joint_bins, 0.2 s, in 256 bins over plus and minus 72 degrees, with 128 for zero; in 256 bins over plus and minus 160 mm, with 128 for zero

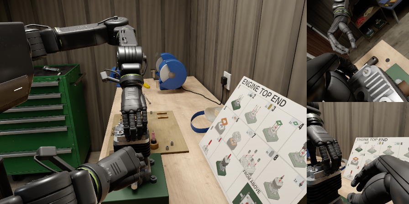R joints 35 55 -46 106 118 -36 -15, 482 -99 175, -18 76 -63, 79 49 36, 11, tips 13 27 105, 18 51 105, 3 51 105, -10 52 102, -23 53 92. L joints 99 40 -106 112 95 -41 -5, 460 30 182, 0 1 -100, -27 96 1, 52, tips 13 -9 105, 17 -73 106, 3 -74 105, -11 -74 102, -23 -69 92. Torso joints 813. Base. Camera 625 -479 462, -18 92 -35, 98 18 -4

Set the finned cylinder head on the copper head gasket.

128 128 128 128 128 128 128 34 128 128 128 128 128 128 128 128 128 128 128 128 128 128 128 128 128 128 128 128 128 128 139 127 151 134 128 116 129 128 120 129 128 124 128 128 128 128 128 128 128 128
